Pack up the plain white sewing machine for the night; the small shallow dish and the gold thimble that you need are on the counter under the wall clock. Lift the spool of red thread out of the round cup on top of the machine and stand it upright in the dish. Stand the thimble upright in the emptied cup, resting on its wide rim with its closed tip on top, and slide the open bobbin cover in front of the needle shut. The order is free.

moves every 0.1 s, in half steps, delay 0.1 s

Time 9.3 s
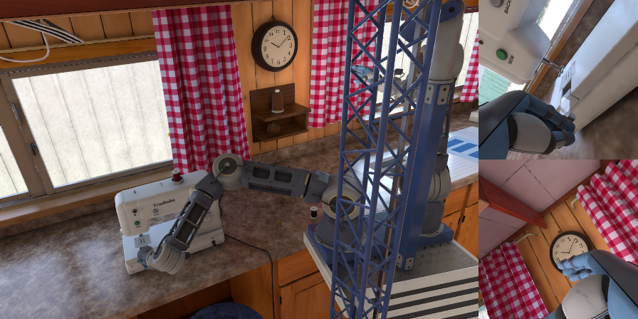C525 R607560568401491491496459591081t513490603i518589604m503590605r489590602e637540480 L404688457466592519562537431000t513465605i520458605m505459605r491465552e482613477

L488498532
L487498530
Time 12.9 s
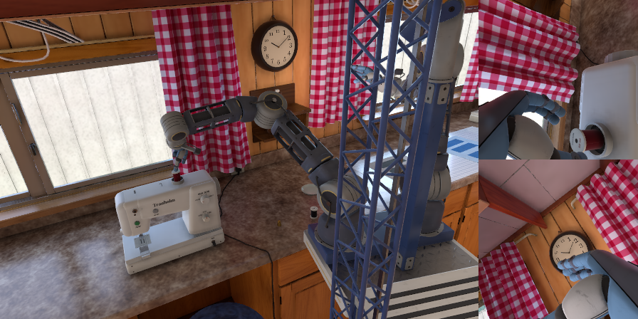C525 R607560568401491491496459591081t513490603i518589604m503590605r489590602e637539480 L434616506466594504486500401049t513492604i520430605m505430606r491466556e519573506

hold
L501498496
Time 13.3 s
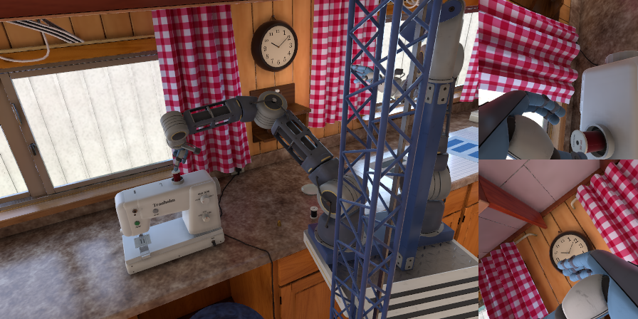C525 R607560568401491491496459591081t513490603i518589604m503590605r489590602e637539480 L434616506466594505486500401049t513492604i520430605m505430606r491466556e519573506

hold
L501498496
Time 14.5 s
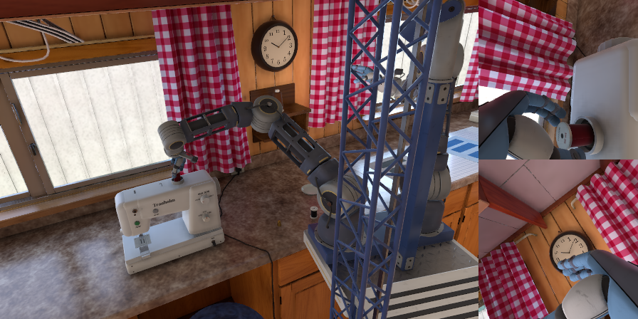C525 R607560568401491491496459591081t513490603i518589604m503590605r489590602e637539480 L431624506466594505486500401040t513486605i520433605m505434605r492466555e515576506

Lt500501500i500501500m500501500
Lm500501500
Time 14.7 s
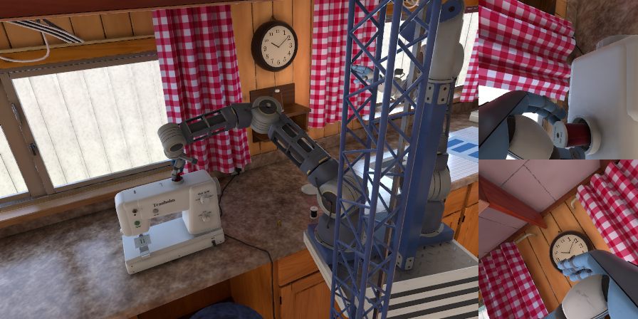C525 R607560568401491491496459591081t513490603i518589604m503590605r489590602e637539480 L430625506466594505486500401039t513485605i520434605m505434605r491466555e515577506

Lt500496500i500505500m500505500
hold
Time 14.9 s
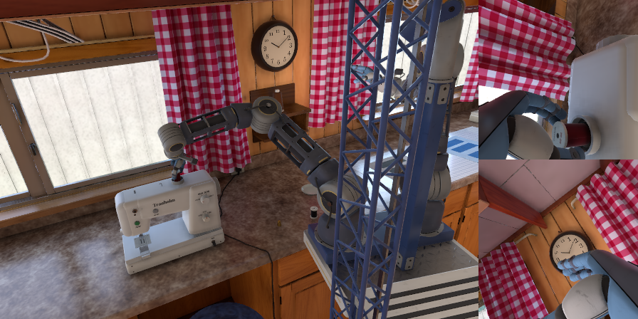C525 R607560568401491491496459591081t513490603i518589604m503590605r489590602e637539480 L430625506466594505486500401037t513486605i520436605m505436605r491466555e515577506

Lt500495500i500505500m500505500
Lt500495500i500505500m500505500
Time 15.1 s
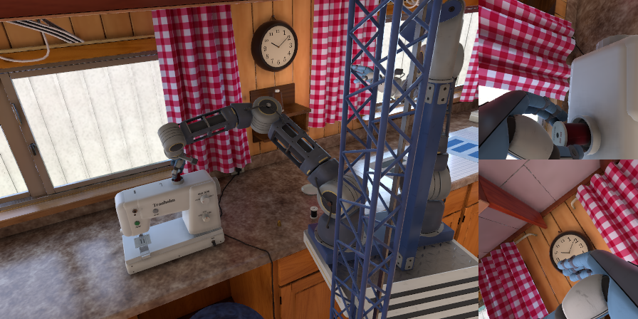C525 R607560568401491491496459591081t513490603i518589604m503590605r489590602e637539480 L430625506466594505486500401031t513483605i520439605m505439605r491466555e515577506

Lt500495500i500505500m500505500
Lt500501500i500503500m500501500
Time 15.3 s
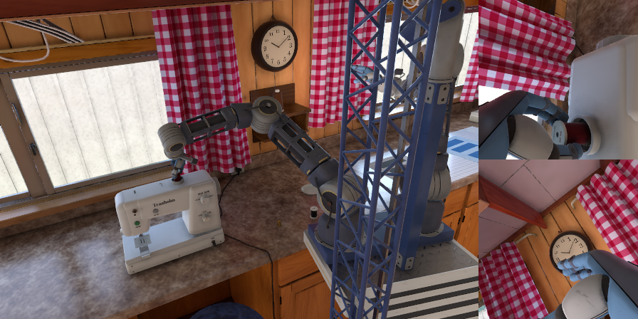C525 R607560568401491491496459591081t513490603i518589604m503590605r489590602e637539480 L430625506466594505486500401028t513481605i520441606m505441606r491466555e515577506

Lt500495499m500502499
Lt501490498i499503499m500503499r500500498
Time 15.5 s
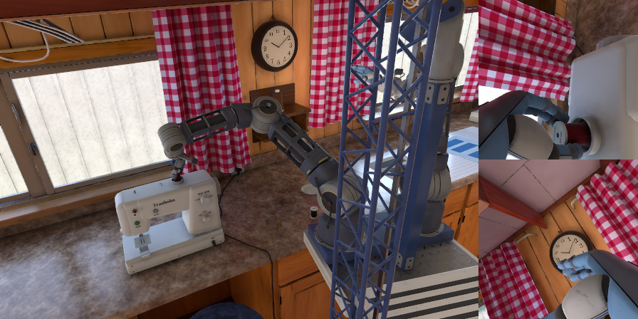C525 R607560568401491491496459591081t513490603i518589604m503590605r489590602e637539480 L431625506466594505486500401028t513482605i520442606m505441606r491466555e515577506

Lt501486497i499504499m500505498
Lt501488497i499505498r501500497
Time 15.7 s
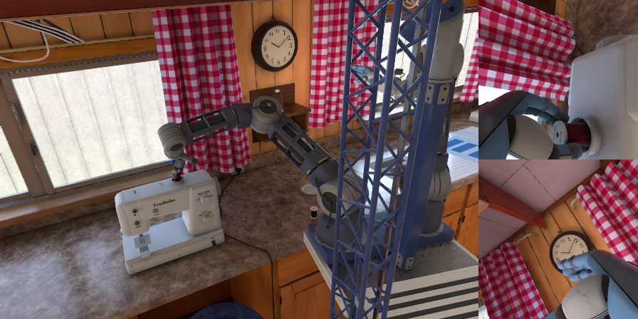C525 R607560568401491491496459591081t513490603i518589604m503590605r489590602e637539480 L430625506466594505486500401026t513480605i520442606m505441605r491466554e515577506

Lt501488497i499507498m500507498
Lr500500498
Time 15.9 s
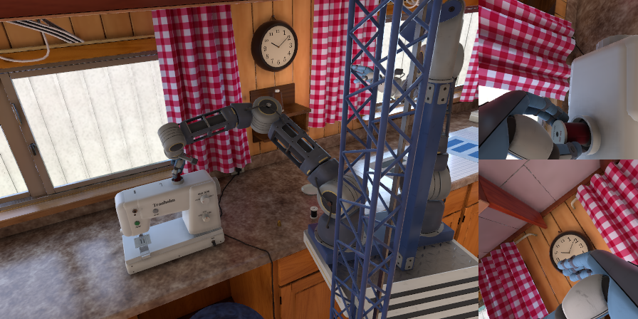C525 R607560568401491491496459591081t513490603i518589604m503590605r489590602e637539480 L430625506466594505486500401026t513480604i520442605m505441605r492466552e515577506

Lr500500498
L501496496
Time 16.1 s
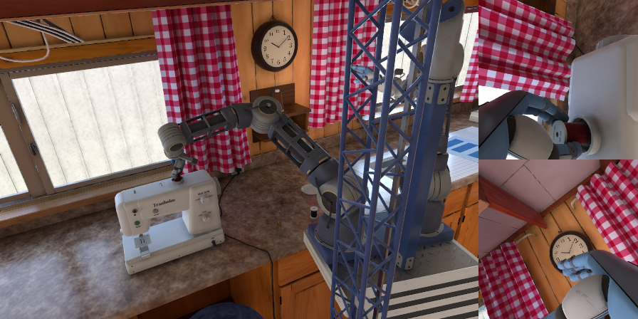C525 R607560568401491491496459591081t513490603i518589604m503590605r489590602e637539480 L430625506466594505486500401026t513480604i520442605m505442605r492466552e515577506

L501484496r500500498
L504468499
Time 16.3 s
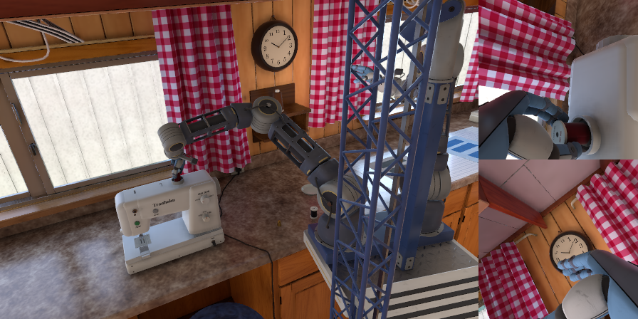C525 R607560568401491491496459591081t513490603i518589604m503590605r489590602e637539480 L430625506466594505486500401026t513480605i520442605m505442605r492466550e515577506

L519452508500502500500r500499498e516484501
L536442519500508500500e532478505
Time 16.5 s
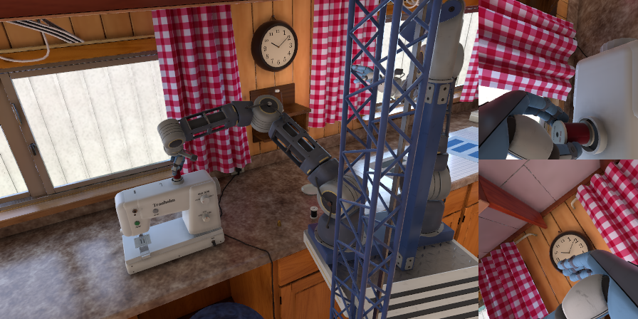C525 R607560568401491491496459591081t513490603i518589604m503590605r489590602e637539480 L431621506466594505486500401026t513480605i520442605m505442605r492466549e515576506

L561458533500514500500
L585480544500520500500r500499499
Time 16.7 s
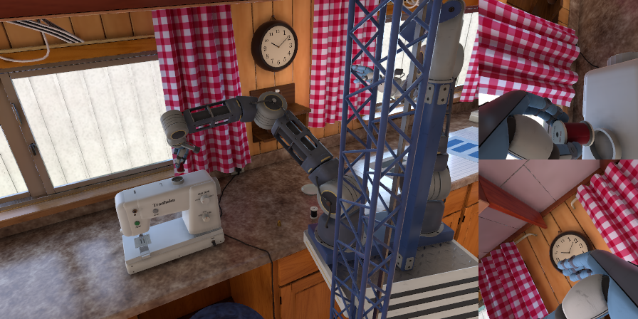C525 R607560568401491491496459591081t513490603i518589604m503590605r489590602e637540480 L436615509466594506482499402026t513480605i520442605m505442605r492465548e519573506

L594496549500524500500
L594506549501524498500e573480528
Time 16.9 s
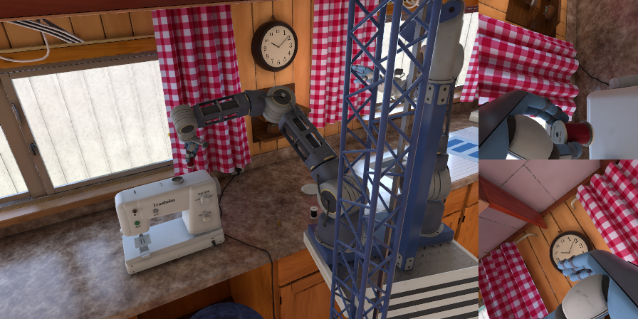C525 R607560568401491491496459591081t513490603i518589604m503590605r489590602e637540480 L446614515466594509474499403026t513480605i520442605m505442605r492465548e527569509

L594514549501522498500e573486528
L592522548500522500500e573488522
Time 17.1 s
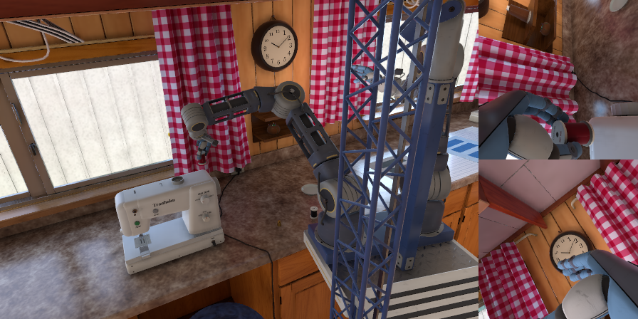C525 R607560568401491491496459591081t513490603i518589604m503590605r489590602e637539480 L459616522468594512463500407026t513480605i520442605m505442605r492465548e539566513

L590528548500522500500e570492519
L588532547500522500500e566496517
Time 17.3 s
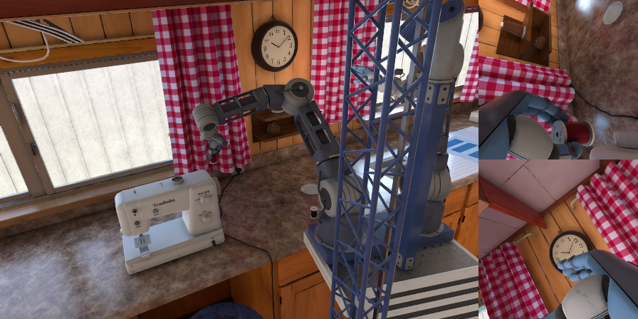C525 R607560568401491491496459591081t513490603i518589604m503590605r489590602e637540480 L466618527469594514458500409026t513480605i520442605m505442605r492465548e543565514

L587540545500524500500e562500516
L585544544501524498500e558504517
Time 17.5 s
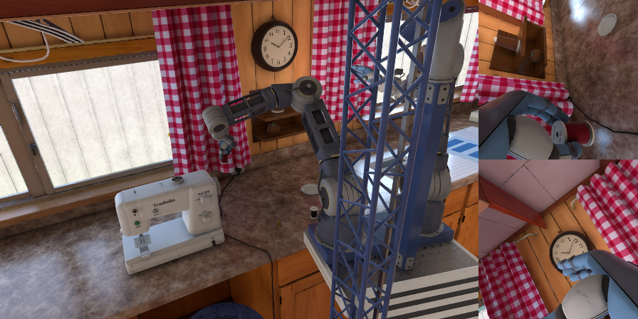C525 R607560568401491491496459591081t513490603i518589604m503590605r489590602e637540480 L476622532470594517450500413026t513480605i520442605m505442605r492465548e551565516

L585548544499522498500e556508517
L583550543498522499500e554510516
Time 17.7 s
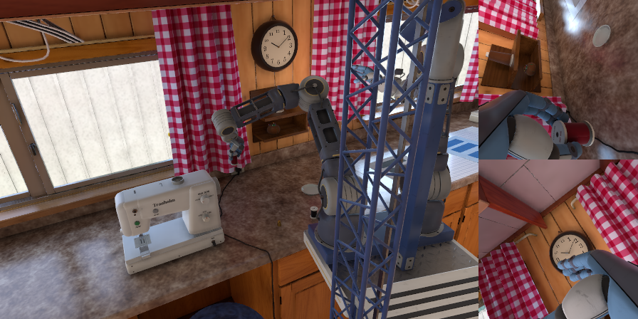C525 R607560568401491491496459591081t513490603i518589604m503590605r489590602e637540480 L485627538472594520442500418026t513480605i520442605m505442605r492465548e557565518

L581550543500522500500e552512513
L581548543502522501500e550514513
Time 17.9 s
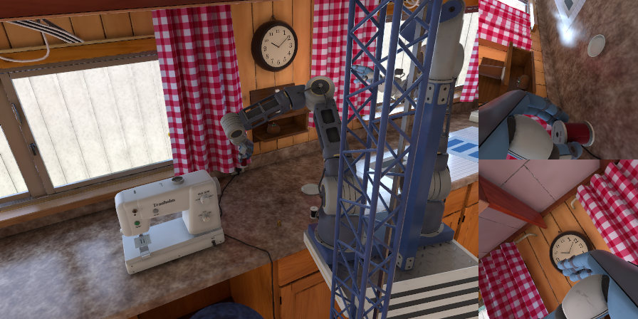C525 R607560568401491491496459591081t513490603i518589604m503590605r489590602e637540480 L495633543474594521436499424026t513480605i520442605m505442605r492465548e564566520

L583548543501522498500e550516513
L582548545501522498500e549518512
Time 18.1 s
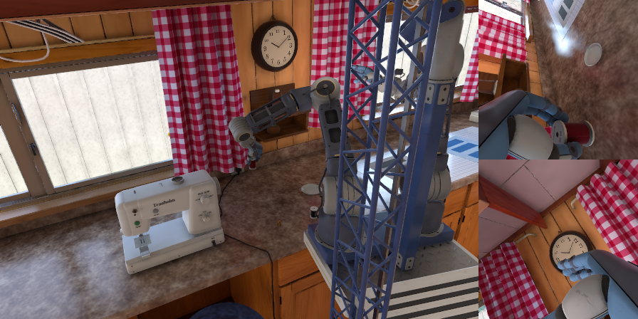C525 R607560568401491491496459591081t513490603i518589604m503590605r489590602e637540480 L504639548476594524429500429026t513480605i520442605m505442605r492465548e569568521

L582550545500522500500e549520512
L581550543500522500500e549522512
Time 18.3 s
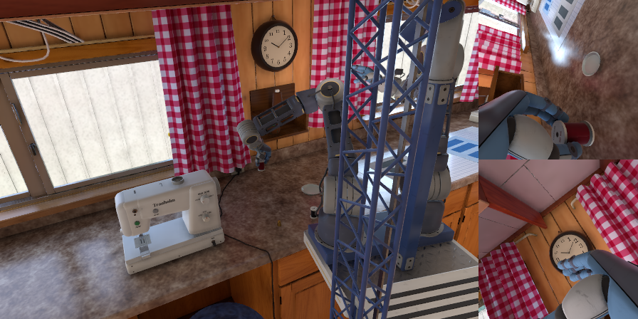C525 R607560568401491491496459591081t513490603i518589604m503590605r489590602e637540480 L513644554478594526424500436026t513480605i520442605m505442605r492465548e575570523

L581548543500522500500e545524511
L583548543500522500500e545526511
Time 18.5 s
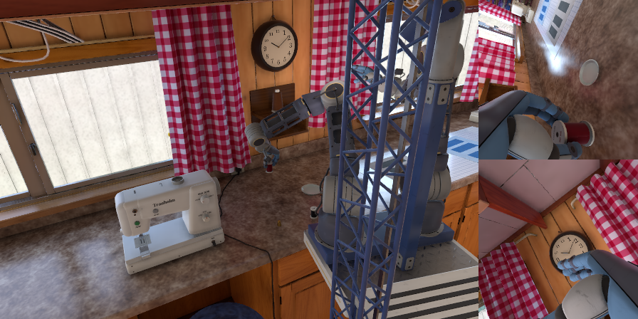C525 R607560568401491491496459591081t513490603i518589604m503590605r489590602e637540480 L522650559480594527418500442026t513480605i520442605m505442605r492465548e580572524

L583548543500522500500e543528511
L581550543500522500500e541530510
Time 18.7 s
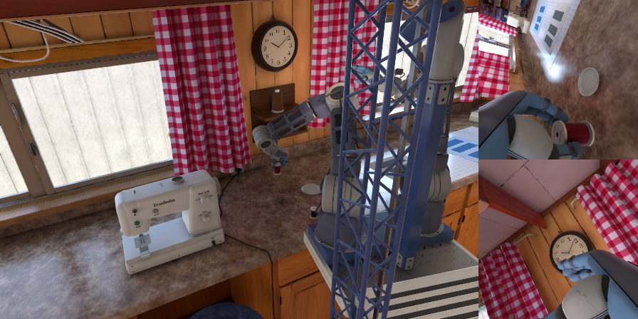C525 R607560568401491491496459591081t513490603i518589604m503590605r489590602e637540480 L531656564483594529414500449026t513480605i520442605m505442605r492465548e585575526

L581550545502522499500e539530509
L581548543502522499500e538534511
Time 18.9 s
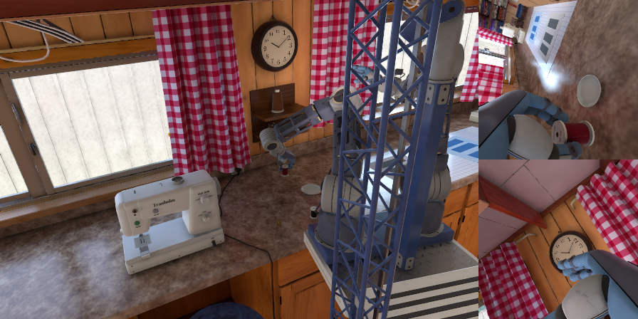C525 R607560568401491491496459591081t513490603i518589604m503590605r489590602e637540480 L540662569485594530410499457026t513480605i520442605m505442605r492465548e590578527

L581548543500522500500e539536509
L581552543500522500500e535538510
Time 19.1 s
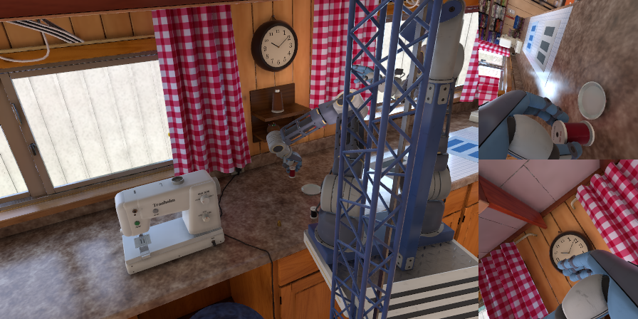C525 R607560568401491491496459591081t513490603i518589604m503590605r489590602e637539480 L550667575488594532406500465026t513480605i520442605m505442605r492465548e594582528

L579554542500522500500t500488497i500506499r500499499e530542511
L575556541500520500500e528546512
